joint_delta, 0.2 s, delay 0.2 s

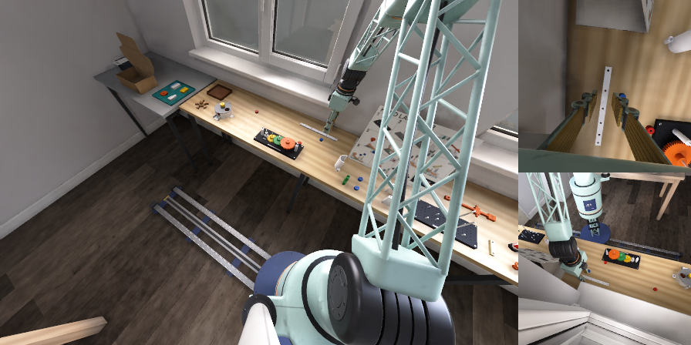R joints 11 53 92 0 34 -68, 865 -168 67, 0 0 -100, -84 55 0, 38. Torso joints 149. Base. Camera 49 213 804, 54 3 -84, 5 -100 0

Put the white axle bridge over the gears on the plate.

R500523500500477496500 B500500500
